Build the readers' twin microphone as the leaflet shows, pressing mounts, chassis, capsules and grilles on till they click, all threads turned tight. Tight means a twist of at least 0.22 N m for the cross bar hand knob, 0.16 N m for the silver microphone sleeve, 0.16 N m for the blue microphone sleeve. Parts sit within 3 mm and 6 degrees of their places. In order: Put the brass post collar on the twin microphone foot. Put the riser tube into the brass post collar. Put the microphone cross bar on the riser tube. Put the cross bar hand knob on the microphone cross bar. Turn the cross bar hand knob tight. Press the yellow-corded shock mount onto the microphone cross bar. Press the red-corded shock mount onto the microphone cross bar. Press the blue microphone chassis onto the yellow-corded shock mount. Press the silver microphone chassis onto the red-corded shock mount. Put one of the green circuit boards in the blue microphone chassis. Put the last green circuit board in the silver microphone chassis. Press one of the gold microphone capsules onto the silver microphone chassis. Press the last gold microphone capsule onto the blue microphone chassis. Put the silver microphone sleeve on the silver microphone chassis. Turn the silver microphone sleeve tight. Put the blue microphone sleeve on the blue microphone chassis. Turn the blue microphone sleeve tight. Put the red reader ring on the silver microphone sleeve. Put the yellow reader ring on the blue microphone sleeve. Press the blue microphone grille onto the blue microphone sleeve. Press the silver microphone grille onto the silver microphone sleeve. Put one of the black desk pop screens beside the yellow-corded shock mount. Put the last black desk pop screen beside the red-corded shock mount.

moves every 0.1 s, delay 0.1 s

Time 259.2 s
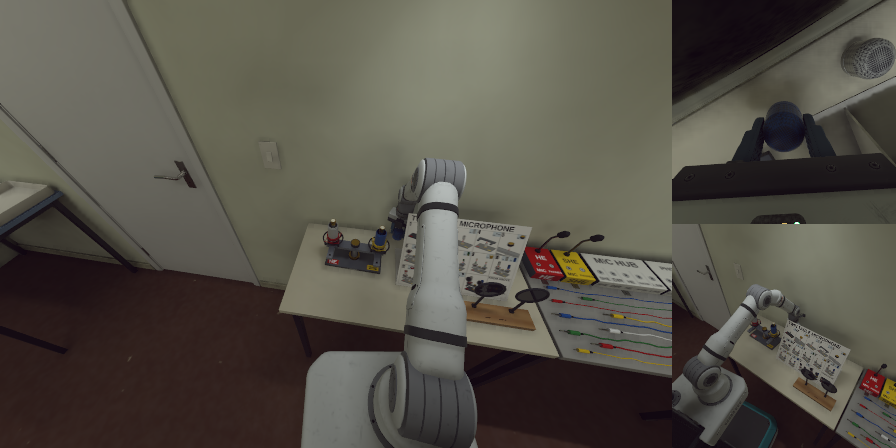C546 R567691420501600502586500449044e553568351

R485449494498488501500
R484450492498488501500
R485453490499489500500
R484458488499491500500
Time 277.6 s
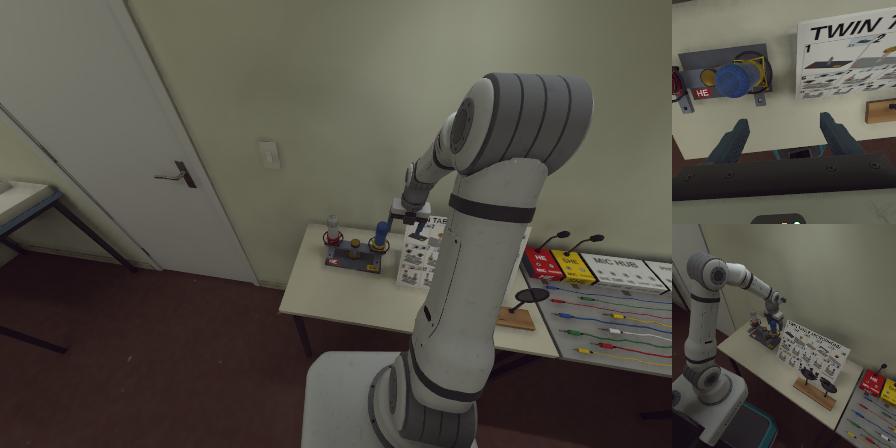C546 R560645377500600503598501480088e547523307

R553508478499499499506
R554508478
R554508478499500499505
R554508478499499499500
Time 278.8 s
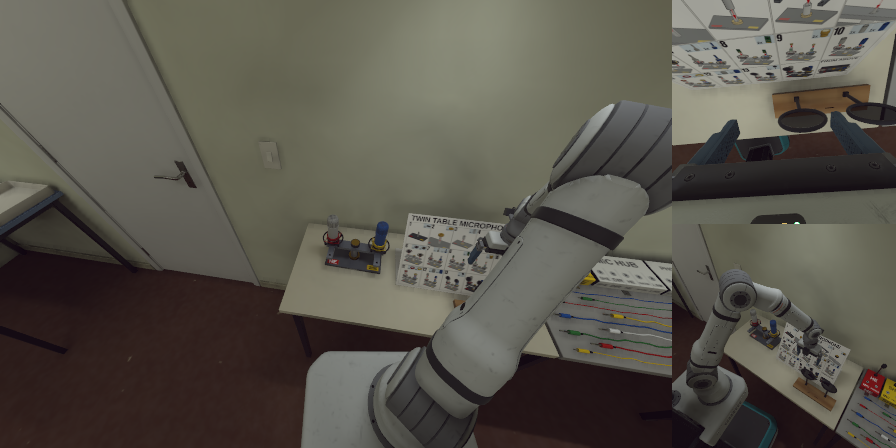C546 R626653350500600501599501483109e579530302

R553505478499499499500
R553505478
R551505479
R541505483
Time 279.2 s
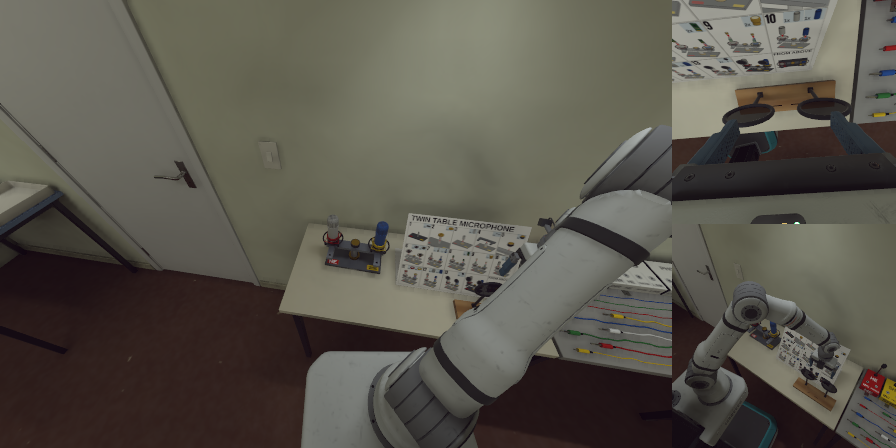C546 R648655341500600500599500484109e591536299

R529504488
R515502494
hold
hold
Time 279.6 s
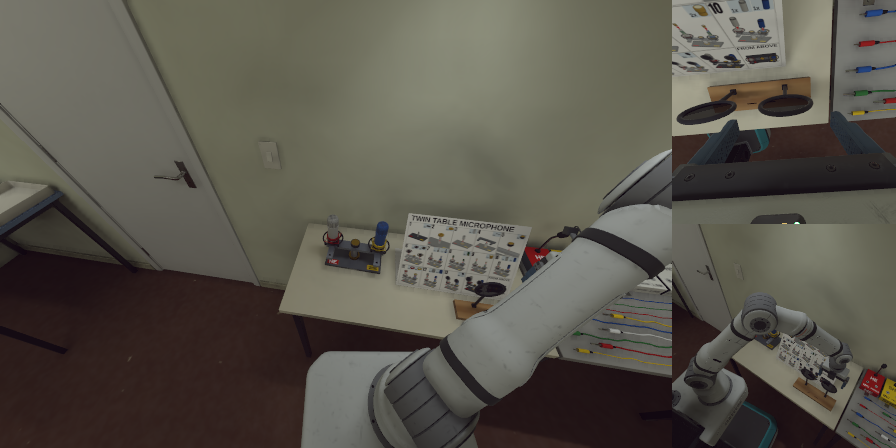C546 R658656337500600500599500484109e596540298

hold
R500499500
R500501499
R500507499499499501500
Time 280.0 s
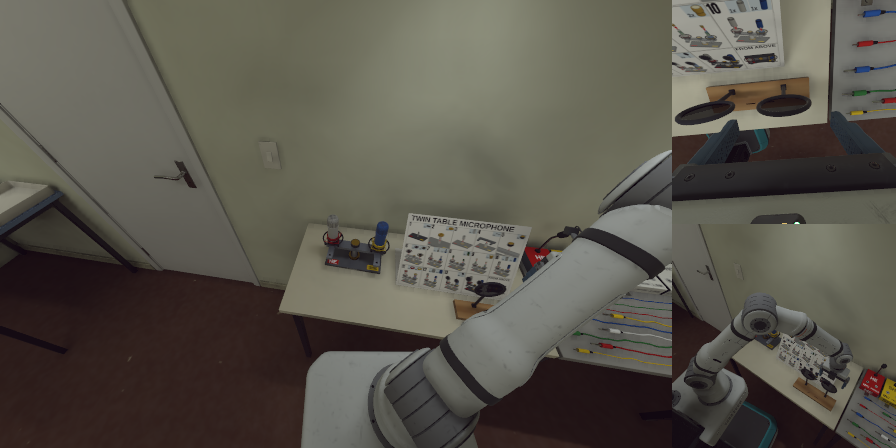C546 R658656337500600500599500484109e596539298

R499515499
R499523500
R500527500
R500529499
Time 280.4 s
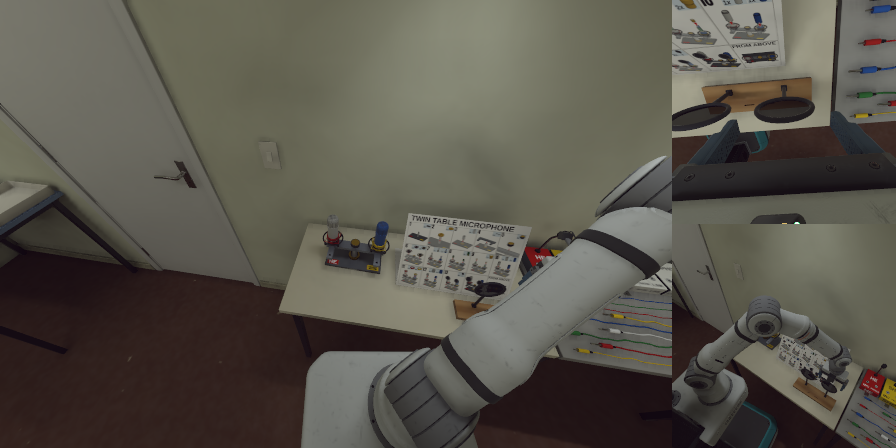C546 R658665337499600499599501485109e599543301

R500528500
R500525500
R500519500
R500511500
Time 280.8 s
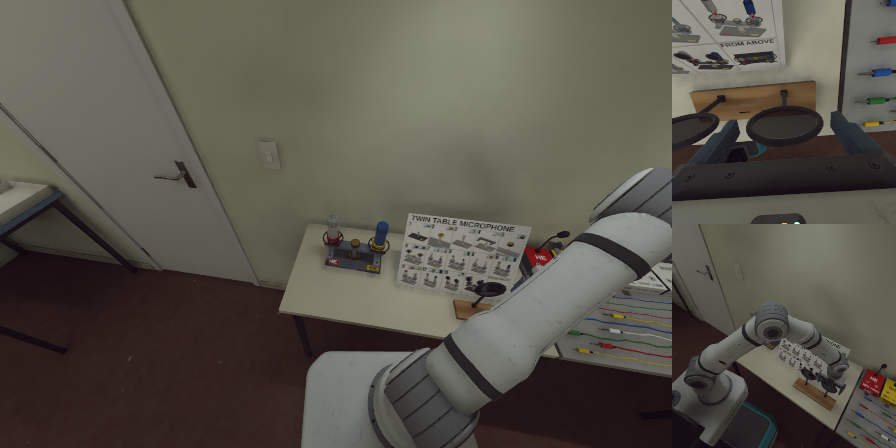C546 R658675336499600499599501485109e603549303

hold
hold
R500499500500500500476
hold
hold
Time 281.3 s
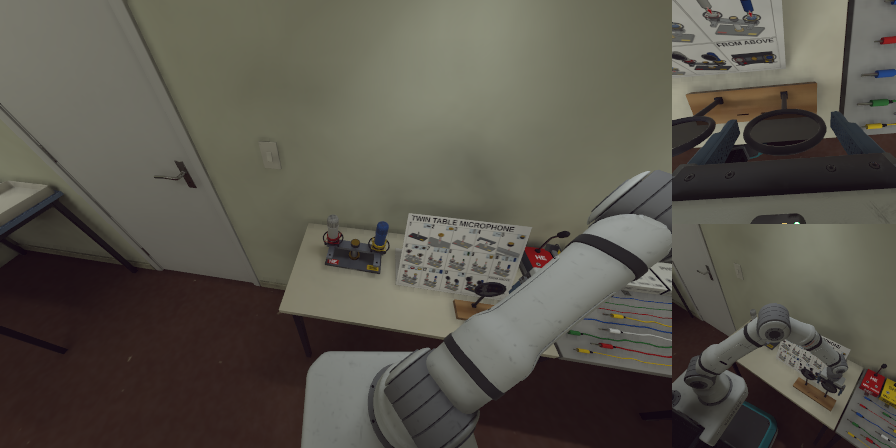C546 R658676337499600499599501485105e603549303

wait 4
R500500500500500500495
hold
hold
hold
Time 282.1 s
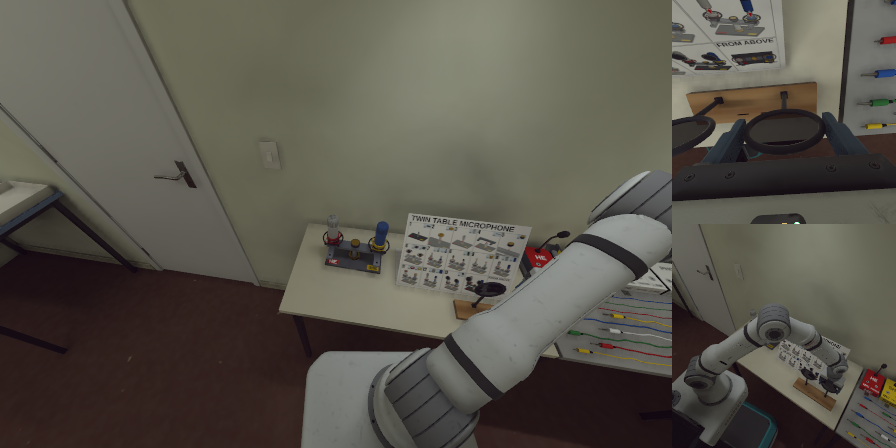C546 R658676337499600499599501485089e603549303

hold
R500493500
R499486500
R495480503
R489479509
R478476518
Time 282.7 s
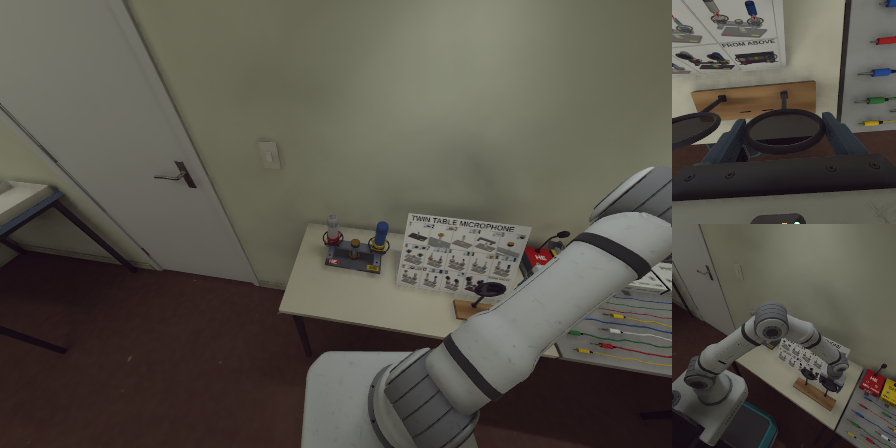C546 R657670337499600500599500485089e600545302

R467473525
R457473528500501500500
R452476528
R449481526
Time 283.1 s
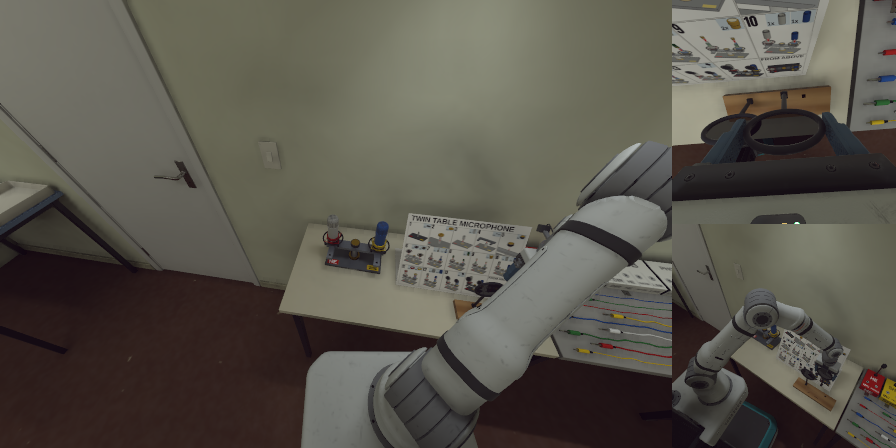C546 R643660347500600499599500484089e587537305

R447485524
R445489521
R444492519
R443495518
